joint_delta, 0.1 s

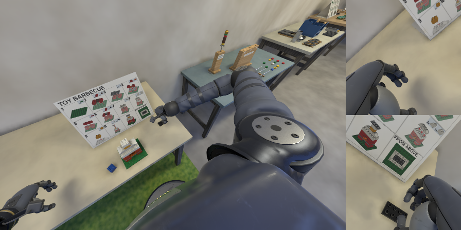R joints 71 57 -107 114 24 -54 85, 492 -235 53, -1 0 -100, 100 0 -1, 15, tips 17 25 106, 17 67 108, 6 44 74, -10 41 66, -21 39 60. L joints 14 85 -45 133 30 -50 64, 399 320 122, 0 0 -100, -100 6 0, 50, tips 15 -14 124, 24 -79 125, 6 -79 125, -10 -41 66, -21 -39 59. Torso joints 699. Base. Head -37 53. Camera 110 -44 662, 48 -36 -80, -60 -80 0

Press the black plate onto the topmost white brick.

R491503491477484527505497t500502500i500496499m500500501r500500500l500500500 L500500500500500501500501t500500500r500500500l500500500 B500500500 E501500
